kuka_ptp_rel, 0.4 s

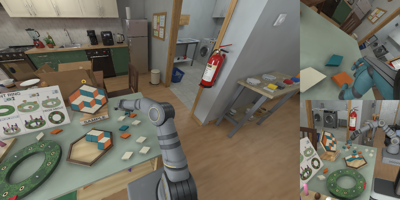R joints 12 45 36 83 -72 54 91, 613 51 840, 0 1 -100, 79 -61 0, 27, tips 13 12 91, 13 67 92, 6 36 63. Torso joints 465. Base. Camera 19 126 1449, 72 -29 -63, -38 -93 0

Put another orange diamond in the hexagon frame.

PTP_REL {A1 -0.31, A2 0.96, A3 -1.10, A4 0.25, A5 -0.89, A6 -1.23, A7 1.06}
GRIP(27.8)
